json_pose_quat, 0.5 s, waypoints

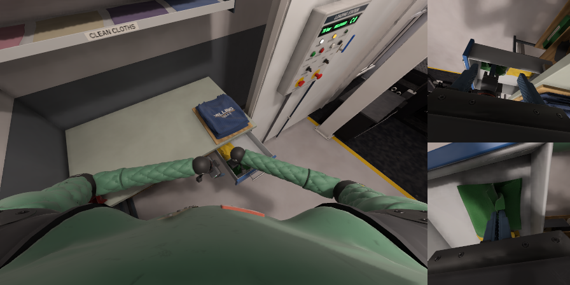R 519 -164 739, 13 -13 -98, -54 82 -17, 3. L 444 -30 856, 26 -43 -87, 85 53 0, 80. Base. Head 0 58. Camera 129 -1 1664, 52 0 -85, 0 -100 0
{"right": {"position": [0.519, -0.164, 0.739], "rotation": [0.042, -0.288, 0.953, -0.079], "gripper": 0.003}, "left": {"position": [0.444, -0.030, 0.856], "rotation": [0.227, 0.468, 0.845, -0.127], "gripper": 0.080}, "base": [0.000, 0.000, 0.000], "head": [-0.002, 1.013]}

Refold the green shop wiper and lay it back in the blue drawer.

{"right": {"position": [0.515, -0.158, 0.725], "rotation": [0.037, -0.292, 0.953, -0.068], "gripper": 0.005}, "left": {"position": [0.444, -0.031, 0.856]}, "head": [-0.003, 1.010]}
